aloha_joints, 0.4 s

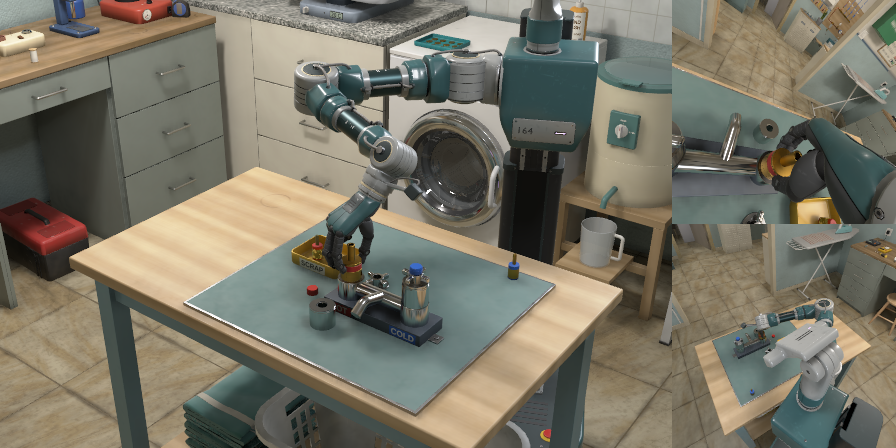R joints 94 66 -101 113 51 -86 98, 531 -317 107, 0 0 -100, 69 -72 0, 32, tips 11 22 124, 24 69 125, 8 70 125, -10 43 56, -22 42 51. Torso joints 672. Base. Camera 2014 58 1001, -85 -23 -47, -26 97 -1
[1.636, 1.147, -1.768, 1.974, 0.893, -1.504, 1.703, 0.34, 0.011, 0.022, 0.124, 0.024, 0.069, 0.125, 0.008, 0.070, 0.125, -0.010, 0.043, 0.056, -0.022, 0.042, 0.051, 0.672, 0.000, 0.000, 0.000]

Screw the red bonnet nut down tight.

[1.629, 1.094, -1.768, 1.938, 0.922, -1.614, 1.875, 0.18, 0.024, 0.066, 0.104, 0.021, 0.047, 0.118, 0.005, 0.047, 0.115, -0.010, 0.043, 0.056, -0.021, 0.041, 0.052, 0.674, 0.000, 0.000, 0.000]
